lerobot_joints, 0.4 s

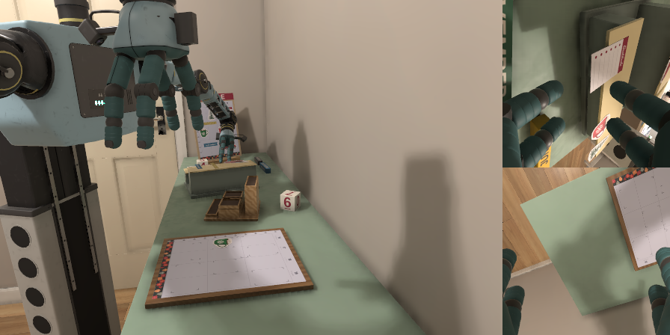R joints -19 124 31 116 122 -83 -51, 401 -281 322, 0 0 -100, 0 100 0, 112, tips 19 -66 131, 19 66 131, -19 66 131, -19 -66 131. L joints 69 87 -148 36 4 99 -147, 173 603 78, 17 -74 -66, 37 -57 73, 38, tips 19 27 131, 19 -27 131, -19 -27 131, -19 27 131. Torso joints 730. Base. Camera 597 -616 367, -24 94 -26, 97 24 -3
{"right_j1.pos": -19.2, "right_j2.pos": 124.5, "right_j3.pos": 30.8, "right_j4.pos": 116.1, "right_j5.pos": 122.4, "right_j6.pos": -82.5, "right_j7.pos": -51.0, "right_grip.pos": 100, "right_thumb_x.pos": 18.6, "right_thumb_y.pos": -65.8, "right_thumb_z.pos": 131.2, "right_index_x.pos": 18.6, "right_index_y.pos": 65.7, "right_index_z.pos": 131.2, "right_middle_x.pos": -18.6, "right_middle_y.pos": 65.7, "right_middle_z.pos": 131.2, "right_ring_x.pos": -18.6, "right_ring_y.pos": -65.7, "right_ring_z.pos": 131.2, "left_j1.pos": 68.7, "left_j2.pos": 86.6, "left_j3.pos": -147.7, "left_j4.pos": 36.5, "left_j5.pos": 4.5, "left_j6.pos": 98.9, "left_j7.pos": -146.9, "left_grip.pos": 34, "left_thumb_x.pos": 18.6, "left_thumb_y.pos": 27.0, "left_thumb_z.pos": 131.0, "left_index_x.pos": 18.6, "left_index_y.pos": -26.7, "left_index_z.pos": 131.2, "left_middle_x.pos": -18.6, "left_middle_y.pos": -27.0, "left_middle_z.pos": 131.5, "left_ring_x.pos": -18.6, "left_ring_y.pos": 26.7, "left_ring_z.pos": 131.1, "t1.pos": 729.6, "forward.pos": 0.0, "left.pos": 0.0, "turn_left.pos": 0.0}

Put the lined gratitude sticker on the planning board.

{"right_j1.pos": -19.2, "right_j2.pos": 124.5, "right_j3.pos": 30.8, "right_j4.pos": 116.1, "right_j5.pos": 122.4, "right_j6.pos": -82.5, "right_j7.pos": -51.1, "right_grip.pos": 100, "right_thumb_x.pos": 18.6, "right_thumb_y.pos": -65.8, "right_thumb_z.pos": 131.2, "right_index_x.pos": 18.6, "right_index_y.pos": 65.7, "right_index_z.pos": 131.2, "right_middle_x.pos": -18.6, "right_middle_y.pos": 65.7, "right_middle_z.pos": 131.2, "right_ring_x.pos": -18.6, "right_ring_y.pos": -65.7, "right_ring_z.pos": 131.2, "left_j1.pos": 77.2, "left_j2.pos": 92.7, "left_j3.pos": -141.4, "left_j4.pos": 47.4, "left_j5.pos": -9.7, "left_j6.pos": 92.2, "left_j7.pos": -140.6, "left_grip.pos": 24, "left_thumb_x.pos": 18.6, "left_thumb_y.pos": 21.1, "left_thumb_z.pos": 131.0, "left_index_x.pos": 18.6, "left_index_y.pos": -21.7, "left_index_z.pos": 131.2, "left_middle_x.pos": -18.6, "left_middle_y.pos": -21.1, "left_middle_z.pos": 131.5, "left_ring_x.pos": -18.6, "left_ring_y.pos": 21.7, "left_ring_z.pos": 131.1, "t1.pos": 729.6, "forward.pos": -0.2, "left.pos": 0.1, "turn_left.pos": 0.0}
